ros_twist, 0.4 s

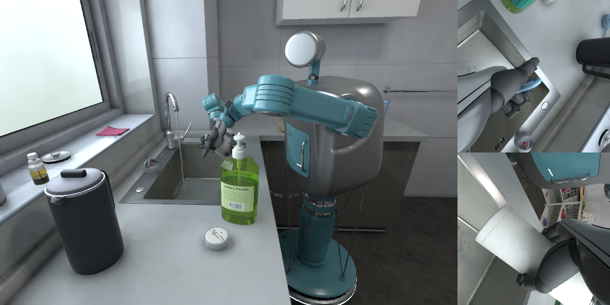R 472 -53 321, 42 41 -81, -81 58 -12, 43, tips 15 19 124, 22 77 125, 4 78 124. L 592 44 408, 99 -9 -10, 6 -38 92, 0, tips 65 -96 79, 22 -44 60, 5 -43 55. Base. Camera 624 828 695, -19 -90 -39, -98 22 -1

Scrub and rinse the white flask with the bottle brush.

right_twist: {linear: {x: -0.005, y: 0.003, z: -0.002}, angular: {x: 0.13, y: 0.23, z: 0.17}}
right_gripper: {position: 0.029}
right_thumb: {thumb_x: 0.000, thumb_y: 0.000, thumb_z: 0.000}
right_index: {index_x: 0.000, index_y: 0.000, index_z: 0.000}
right_middle: {middle_x: 0.000, middle_y: 0.000, middle_z: 0.000}
left_twist: {linear: {x: 0.003, y: -0.018, z: 0.009}, angular: {x: -0.15, y: -0.16, z: -0.24}}
left_gripper: {position: 0.000}
left_thumb: {thumb_x: 0.000, thumb_y: 0.000, thumb_z: 0.000}
left_index: {index_x: 0.000, index_y: 0.000, index_z: 0.000}
left_middle: {middle_x: 0.000, middle_y: 0.000, middle_z: 0.000}
cmd_vel: {linear: {x: 0.000, y: 0.000}, angular: {z: 0.000}}
